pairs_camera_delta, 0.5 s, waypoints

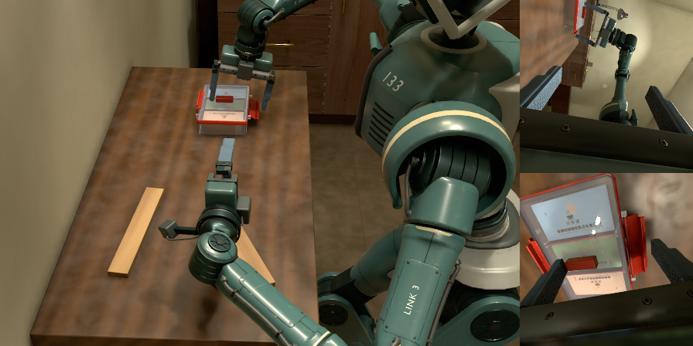R -49 -170 1561, -19 78 59, 98 17 9, 110. L -53 1 1167, 8 -60 80, 1 -80 -60, 110. Base. Camera 849, 1 -80 -60

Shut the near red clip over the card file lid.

R: position x=-1 y=+8 z=+5 rotation rx=+0.1 ry=-6.2 rz=+8.3 | L: position x=+0 y=+0 z=+0 | base forward=+0 left=+0 turn_left=+0.0
